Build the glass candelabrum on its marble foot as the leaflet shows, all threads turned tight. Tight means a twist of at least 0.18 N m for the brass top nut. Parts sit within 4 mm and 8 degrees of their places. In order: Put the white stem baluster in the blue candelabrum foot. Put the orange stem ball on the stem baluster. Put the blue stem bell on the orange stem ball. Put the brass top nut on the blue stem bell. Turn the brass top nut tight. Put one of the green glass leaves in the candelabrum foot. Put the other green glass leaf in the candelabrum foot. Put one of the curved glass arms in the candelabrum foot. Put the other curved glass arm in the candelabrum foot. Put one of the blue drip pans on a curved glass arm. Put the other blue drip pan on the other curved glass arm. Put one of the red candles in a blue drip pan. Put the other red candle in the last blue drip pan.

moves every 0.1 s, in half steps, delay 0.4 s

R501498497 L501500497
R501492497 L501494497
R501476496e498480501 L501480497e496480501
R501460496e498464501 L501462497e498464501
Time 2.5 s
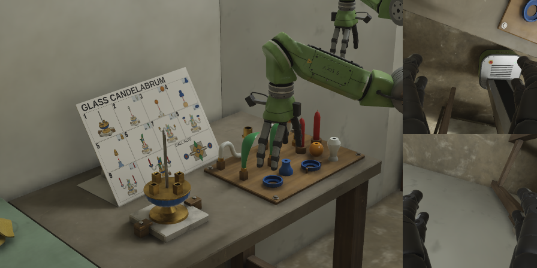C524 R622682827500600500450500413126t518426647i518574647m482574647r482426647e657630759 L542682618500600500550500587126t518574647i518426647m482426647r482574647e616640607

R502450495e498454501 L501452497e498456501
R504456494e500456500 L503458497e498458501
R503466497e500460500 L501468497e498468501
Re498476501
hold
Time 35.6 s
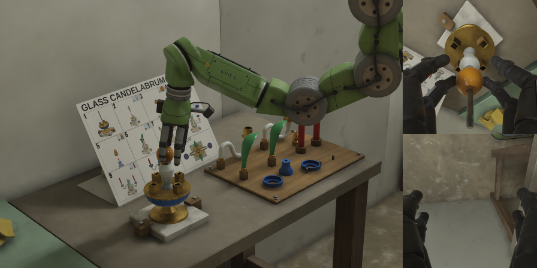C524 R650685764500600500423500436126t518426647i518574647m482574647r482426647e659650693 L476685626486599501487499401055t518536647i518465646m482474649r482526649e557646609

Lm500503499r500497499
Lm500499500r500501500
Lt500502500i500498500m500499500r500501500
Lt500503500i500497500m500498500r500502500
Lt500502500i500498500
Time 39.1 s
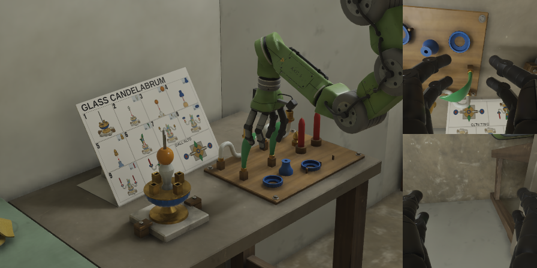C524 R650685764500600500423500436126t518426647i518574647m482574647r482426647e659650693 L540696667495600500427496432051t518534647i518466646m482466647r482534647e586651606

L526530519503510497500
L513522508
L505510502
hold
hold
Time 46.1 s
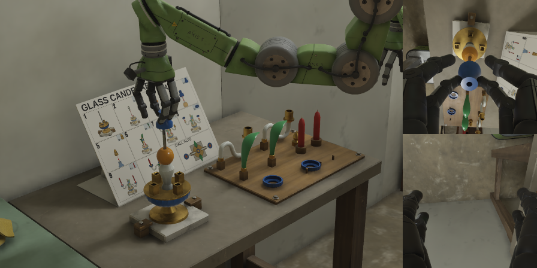C524 R650685764500600500423500436126t518426647i518574647m482574647r482426647e659650693 L468657623500600500429500571040t518528647i518472647m482481649r482518649e539622610

hold
L503500501498500501500
L503502501496500499500
L503506501
L503508501e501502502
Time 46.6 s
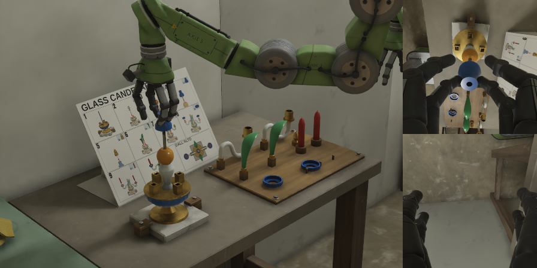C524 R650685764500600500423500436126t518426647i518574647m482574647r482426647e659650693 L468658623500600500430500571040t518528647i518472647m482481649r482518649e539623610

L504510499e503504501
L504510499e502504499
L502510499e502504499
L502506499e502502499
hold
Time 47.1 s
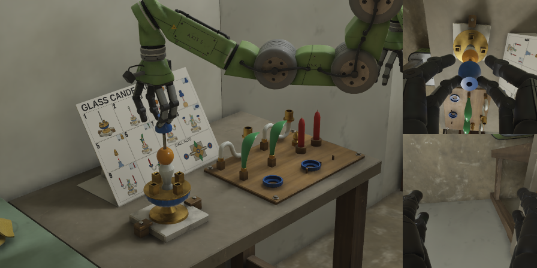C524 R650685764500600500423500436126t518426647i518574647m482574647r482426647e659650693 L468659623500600498430502571040t518528647i518472647m482481649r482518649e539623611

L502500499
hold
hold
L504500499
L504506499
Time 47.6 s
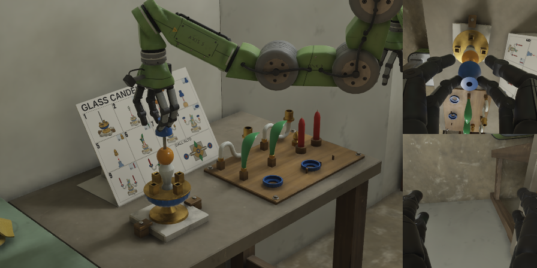C524 R650685764500600500423500436126t518426647i518574647m482574647r482426647e659650693 L468661623500600498430502571040t518528647i518472647m482481649r482518649e540624611

L502510499
L502510499
L502508499
L504510499
L502508499
L501510497
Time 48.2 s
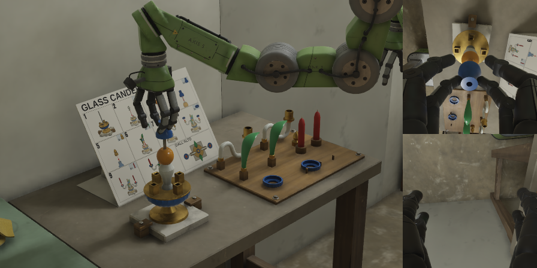C524 R650685764500600500423500436126t518426647i518574647m482574647r482426647e659650693 L468663623500600498429502571040t518528647i518472647m482481649r482518649e540625611

L501510497
L502510499
L502508499
L502510499
L504510499
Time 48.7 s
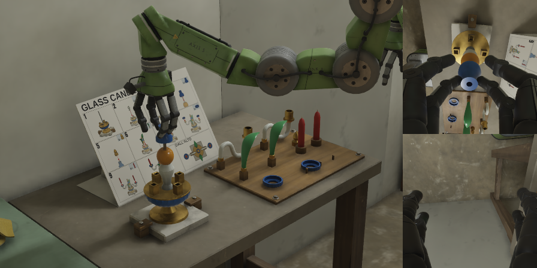C524 R650685764500600500423500436126t518426647i518574647m482574647r482426647e659650693 L468666623500600498429502571040t518528647i518472647m482481649r482518649e540627611

L504510499
L502510499
L502510499
L502508499
L504506499
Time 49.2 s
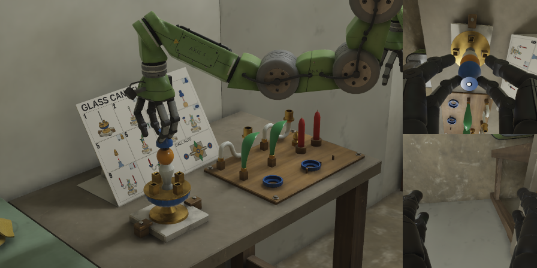C524 R650685764500600500423500436126t518426647i518574647m482574647r482426647e659650693 L468669623500600498430502571040t518528647i518472647m482481649r482518649e540630611

hold
hold
Lm500508498r500492498
Lm500501500r500499500
Lt500501500i500499500m500499500r500501500
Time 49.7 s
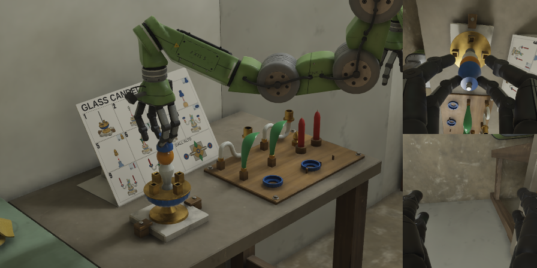C524 R650685764500600500423500436126t518426647i518574647m482574647r482426647e659650693 L468672623500600498430502571040t518528647i518472647m482481649r482518649e541631611

Lt500502500i500498500m500499500r500501500
Lt500503500i500497500m500498499r500502499
Lt500501500i500499500
Lt500498500i500501500m500499500
Lt500496500i500503500m500499499r500501499
Lt500496500i500504500m500496499r500504499
Li500504500m500495498r500505498
Lm500497499r500504499
Lm500499499r500502499
